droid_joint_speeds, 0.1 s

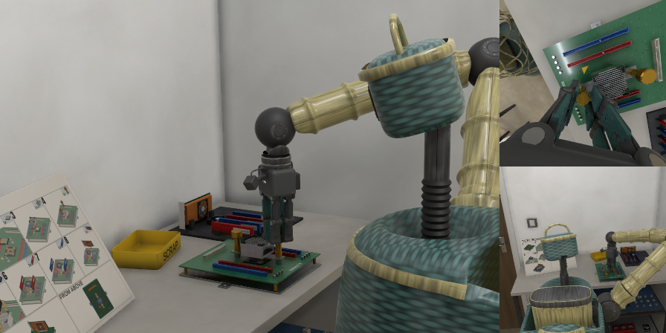R joints 170 49 24 127 -51 -74 167, 524 -303 99, 0 0 -100, 84 -55 0, 22. Torso joints 403. Base. Camera -400 1155 642, 55 -81 -22, -83 -56 -3

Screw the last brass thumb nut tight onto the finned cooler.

[0.00, 0.02, 0.02, 0.00, -0.01, -0.05, -0.13, 0.83, 0.000, 0.000, 0.000, 0.00]
